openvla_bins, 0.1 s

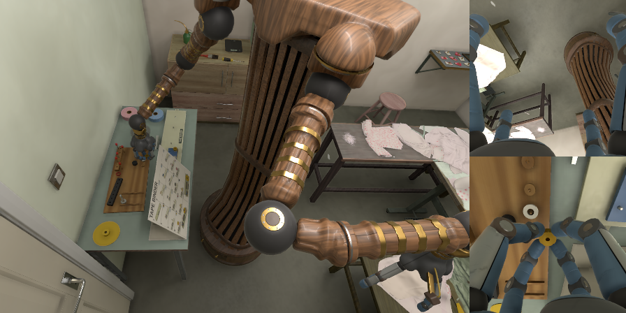R -527 -6 1524, -10 60 79, 78 54 -31, 20, tips 0 -20 179, 20 0 178, -1 20 178, -20 0 178. L 461 321 742, -10 60 79, -90 28 -32, 195, tips 0 110 179, 110 0 179, 0 -110 179, -110 0 179. Base. Camera 1339, 10 -60 -79

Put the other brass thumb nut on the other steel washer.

137 120 135 129 116 114 7 128 128 128 128 128 128 128 128 128 128 128 128 128 128 128 128 128 128 255 128 128 128 128 128 128 128 128 128 128 128 128 128 128 128
